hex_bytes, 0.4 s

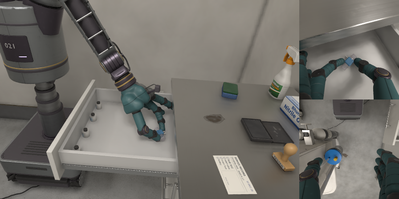R -681 233 462, 0 100 0, 100 0 -6, 202, tips 0 -119 232, 37 116 235, 0 116 235, -37 116 235. L 71 585 655, 57 79 -23, -37 0 -93, 35, tips 0 33 232, 37 -154 215, 0 -30 234, -37 -155 214. Camera 614, 3 55 84, 100 -6 0

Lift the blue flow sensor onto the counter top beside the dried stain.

8008008008008008000008008008008008008008008008008008008007F689056280D7F77F0E738008008008008BB8748008008008008AD870
